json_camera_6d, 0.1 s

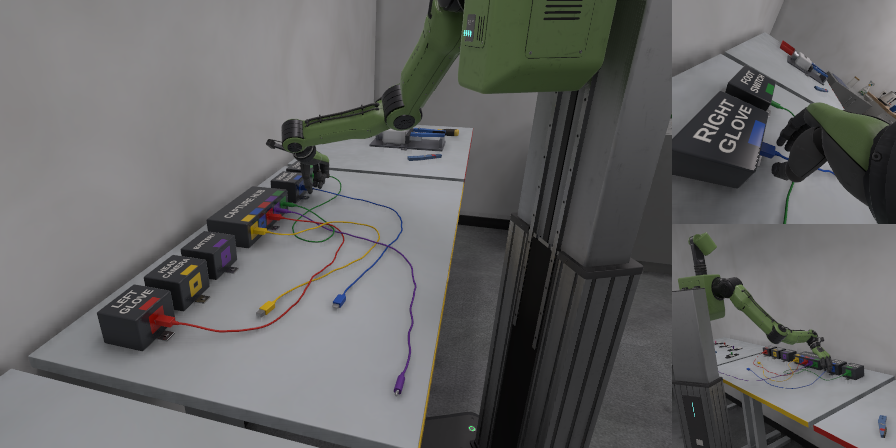R -66 -113 1403, 2 86 51, 49 -45 75, 26, tips 15 26 125, 24 67 126, 7 67 125, -10 40 66. Base. Camera 517, -1 -91 -41
{"arm": {"position": [-0.066, -0.113, 1.403], "rotation": [-0.872, -0.232, 0.431, 0.489, -0.451, 0.746], "gripper": 0.026, "thumb": [0.015, 0.026, 0.125], "index": [0.024, 0.067, 0.126], "middle": [0.007, 0.067, 0.125], "ring": [-0.010, 0.040, 0.066]}, "base": [0.000, 0.000, 0.000]}

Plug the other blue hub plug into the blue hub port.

{"arm": {"position": [-0.066, -0.117, 1.401], "rotation": [-0.872, -0.231, 0.432, 0.489, -0.458, 0.743], "gripper": 0.027, "thumb": [0.015, 0.026, 0.124], "index": [0.024, 0.068, 0.126], "middle": [0.006, 0.067, 0.125], "ring": [-0.010, 0.040, 0.066]}, "base": [0.000, 0.000, 0.001]}
